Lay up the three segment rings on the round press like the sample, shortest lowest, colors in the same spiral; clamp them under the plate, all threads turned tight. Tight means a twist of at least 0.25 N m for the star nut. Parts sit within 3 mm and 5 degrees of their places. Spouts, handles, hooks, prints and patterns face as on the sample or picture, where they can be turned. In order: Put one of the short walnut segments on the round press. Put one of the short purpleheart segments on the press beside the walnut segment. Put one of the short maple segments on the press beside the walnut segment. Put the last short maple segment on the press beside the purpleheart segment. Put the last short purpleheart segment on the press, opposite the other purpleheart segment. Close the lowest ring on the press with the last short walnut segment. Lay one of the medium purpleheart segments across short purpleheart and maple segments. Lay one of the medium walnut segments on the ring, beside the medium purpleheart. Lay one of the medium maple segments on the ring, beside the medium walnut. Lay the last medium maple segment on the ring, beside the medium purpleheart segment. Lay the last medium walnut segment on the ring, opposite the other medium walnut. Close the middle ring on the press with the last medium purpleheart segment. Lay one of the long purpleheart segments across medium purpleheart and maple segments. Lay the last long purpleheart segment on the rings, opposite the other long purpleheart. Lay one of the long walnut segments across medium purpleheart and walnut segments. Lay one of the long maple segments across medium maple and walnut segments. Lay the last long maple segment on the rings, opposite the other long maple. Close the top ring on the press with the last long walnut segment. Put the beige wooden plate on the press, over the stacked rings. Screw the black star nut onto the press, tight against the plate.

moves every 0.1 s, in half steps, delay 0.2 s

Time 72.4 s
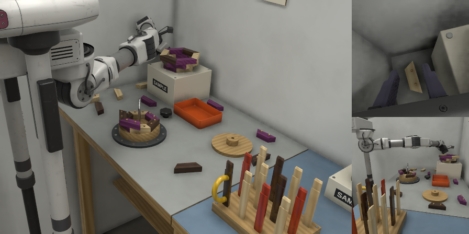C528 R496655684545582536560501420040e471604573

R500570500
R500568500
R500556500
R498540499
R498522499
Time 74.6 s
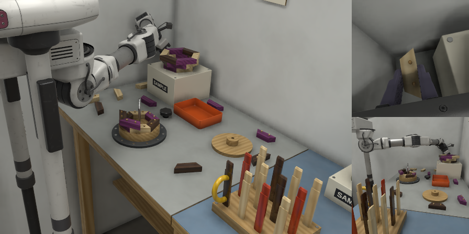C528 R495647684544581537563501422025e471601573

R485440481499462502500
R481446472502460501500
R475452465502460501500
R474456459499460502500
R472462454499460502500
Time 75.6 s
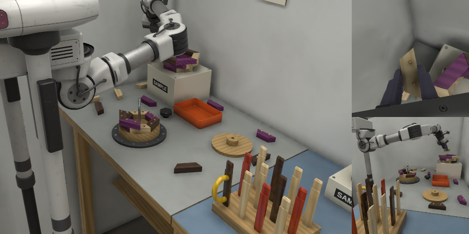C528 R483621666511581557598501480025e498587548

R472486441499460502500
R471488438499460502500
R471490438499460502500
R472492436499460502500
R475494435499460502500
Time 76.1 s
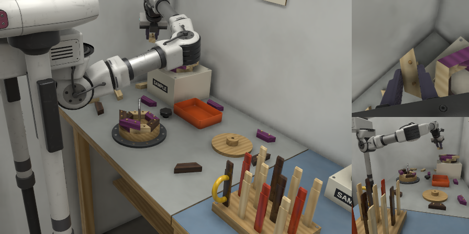C528 R475617650490581557599501516025e508589535

R475496435499460502500
R475498435500460500500e517536471
R476500433500460500500e516534470
R478502434499460502500e513530471
R479502433497460501500e510530476
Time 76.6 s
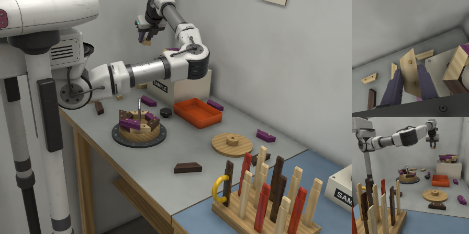C528 R468615633470581550586501550025e514596524

R479504433497460501500e509532478
R479508431499460502500e508526475
R481510432499460502500e507528479
R484510431500460500500
R484512431500460500500
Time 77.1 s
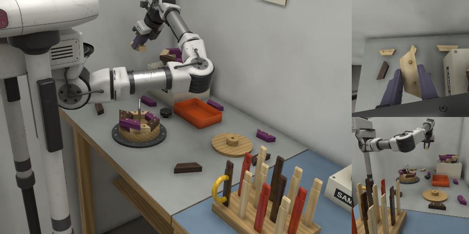C528 R462617615454581535563502578025e517604516

R484516431497460501500
R487520433497460501500
R489522434500460500500
R491526435500460500500
R491530435498460499500
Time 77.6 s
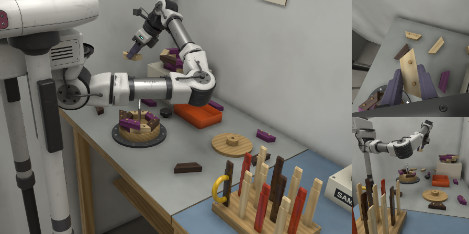C528 R459621596444581516531502595025e518612511

R495534436497460501500
R497536440500460500500
R499542445500460500500e501508480
R502546449498460499500e506478476
R504552453498460499500e506480476
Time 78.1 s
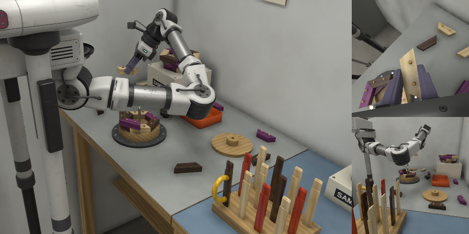C528 R457629580442581495494501600025e518620506

R506556458500460500500e504484484
R509558466500460500500e503474495
R511560474500460500500e503472499
R512562481500460500500e500480513
R512558486500464500500e499474520
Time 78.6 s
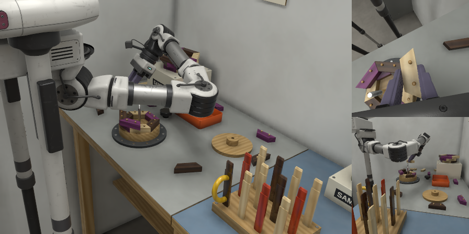C528 R458644569448581474458502591025e519616501

R508536493500478500500e500478513
R504512497501492498500e500490504
hold
hold
R502512501502500501500
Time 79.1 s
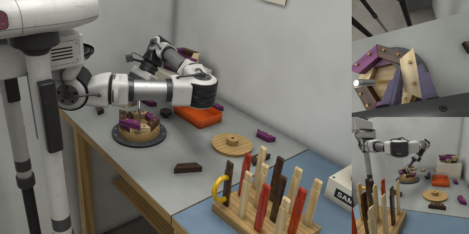C528 R460654566455581464440502580025e519611504

R506522501504500502500
R508522497
R506518492
R504522493
R501524498
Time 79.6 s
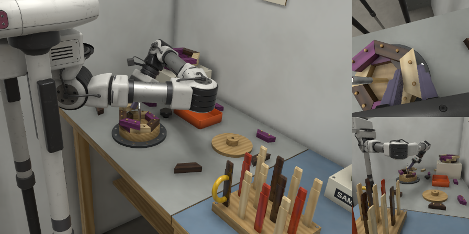C528 R461658566454582465440501580025e519613502

R500516500
hold
hold
hold
R500500500
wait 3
R500500500500500500512
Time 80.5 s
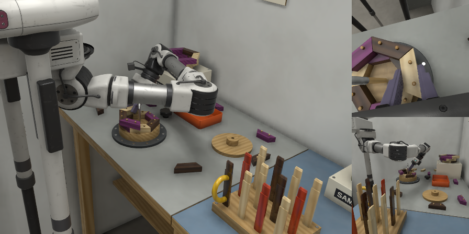C528 R462661565454582465440501580025e519615501

hold
hold
hold
R498490504501500498500
R493464510505498496500
R478450525510498489500
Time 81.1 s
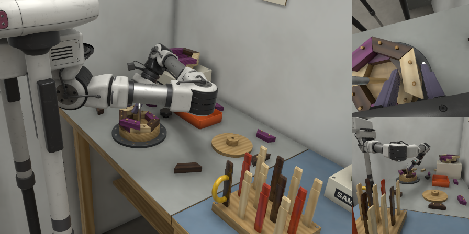C528 R462661565454582465440501580037e519615501

R455464551515498479500
R433488573520498474500
R426506583524498472500
R426516583524498472500
R426520583525498473500
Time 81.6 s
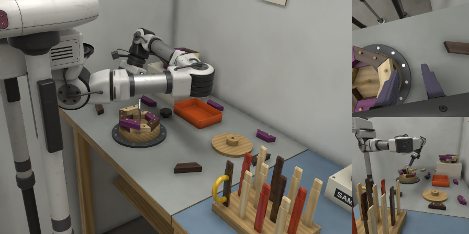C528 R451654577469592475439501579037e517607513

R426524583525498473500
R426526583525498473500
R428528582525498473500
R428530582525498473500
R433530578524498472500
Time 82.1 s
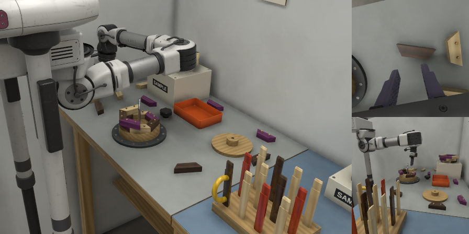C528 R431659599494600496437500577037e505598541

R441530566522498475500
R456524550516498481500
R480514526509498491500
hold
R502502501
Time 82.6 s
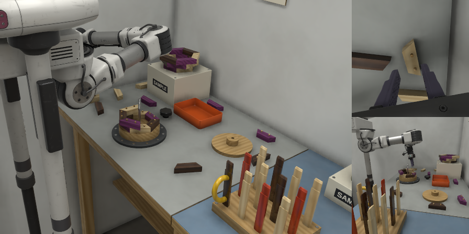C528 R416666616515598513435500576037e485594563

hold
R500510500500502500500
R503534499
R504552500500502500500
R503552499
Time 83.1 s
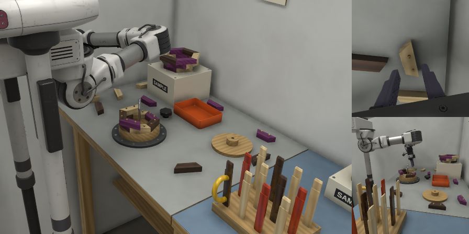C528 R417668617515598514435499576037e484594564

R500536500
R500518500
hold
hold
R500498500500500500463
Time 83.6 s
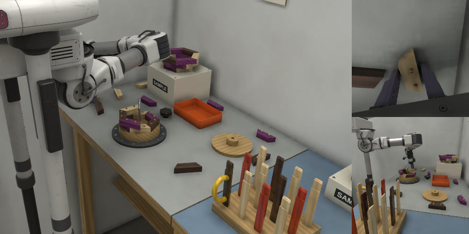C528 R417677617515598514436499577037e484600565

hold
hold
hold
hold
hold
R501492498500504500500
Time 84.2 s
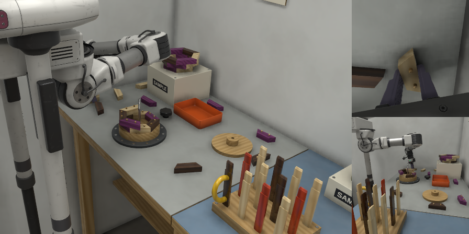C528 R417677617515598514436499577025e484600565

R505470494500514500500
R511452488500524500500
R519450481500532500500
R525458473500538500500
R530462468500540500500
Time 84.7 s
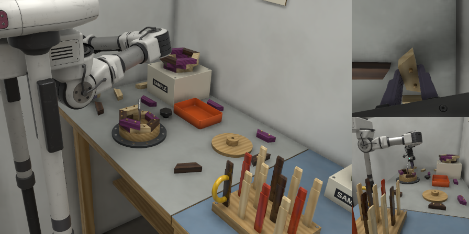C528 R419670615517598512446499584025e484597564

R530464468500540500500
R531468466500540500500
R530470464498540499500
R530470464498540499500
R532468465500540500500
